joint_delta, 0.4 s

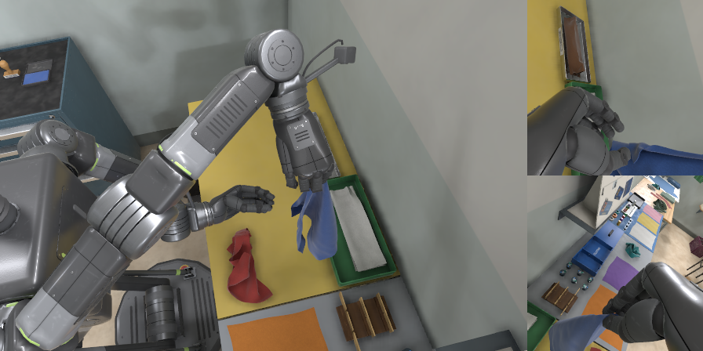R joints 128 -18 -139 18 -65 115 -75, 564 -75 518, 15 0 -99, 5 -100 1, 0, tips 15 40 125, 22 50 126, 3 48 125, -12 47 122, -28 49 109. L joints 32 4 -56 121 -38 -97 162, 480 8 301, 91 -42 1, -38 -81 45, 20, tips 15 -29 125, 21 -64 126, 4 -65 125, -13 -66 121, -28 -67 109. Torso joints 340. Base. Camera 431 -357 1037, 7 51 -86, 97 -23 -6

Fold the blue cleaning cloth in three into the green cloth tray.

R500500500500500500500501t502518494i498490496m500496498r500501500l500501500 L495442555470544497534500t500500500m500501500l500500500 B500500500
